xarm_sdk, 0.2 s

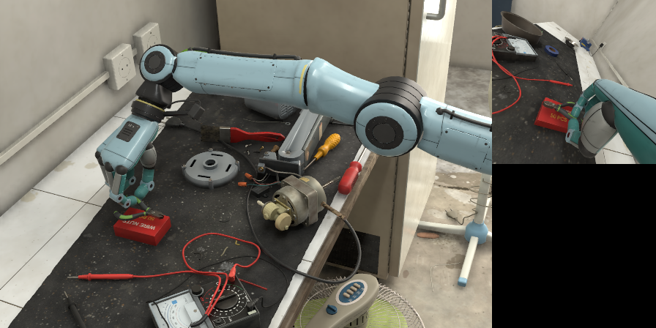R 770 753 49, -8 10 -99, -53 84 13, 0, tips 21 44 128, 23 65 131, 8 54 75, -12 51 67, -26 50 60. Camera -266 855 838, 78 -25 -58, -35 -94 -6
arm.set_servo_cartesian([769.7, 753.2, 49.4, 172.7, -0.5, -147.5])
arm.set_gripper_position(0)
arm.move_thumb(20.6, 43.6, 128.2)
arm.move_index(22.9, 64.6, 130.9)
arm.move_middle(7.5, 54.0, 74.8)
arm.move_ring(-11.9, 51.5, 66.6)
arm.move_little(-26.5, 50.2, 60.1)

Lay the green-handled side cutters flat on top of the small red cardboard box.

arm.set_servo_cartesian([769.6, 755.0, 46.2, 172.4, -0.2, -147.5])
arm.move_thumb(23.6, 60.6, 118.2)
arm.move_index(25.9, 46.6, 117.9)
arm.move_middle(7.5, 54.0, 74.9)
arm.move_ring(-12.1, 51.5, 66.7)
arm.move_little(-26.0, 50.1, 60.0)
